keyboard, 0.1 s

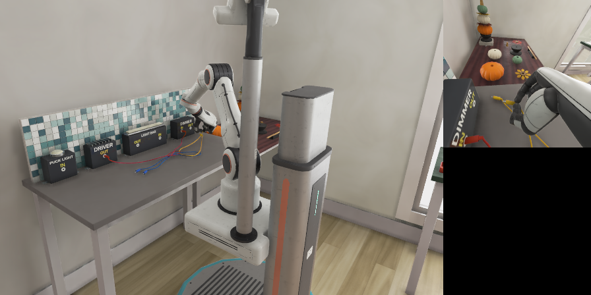R -100 569 1795, -21 90 38, 90 2 44, 0, tips 24 54 155, 26 77 158, 9 64 89, -15 61 80, -31 59 73. Base. Camera 615, 1 35 94, 100 -2 0

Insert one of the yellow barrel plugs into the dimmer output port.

> d2 w3 q4
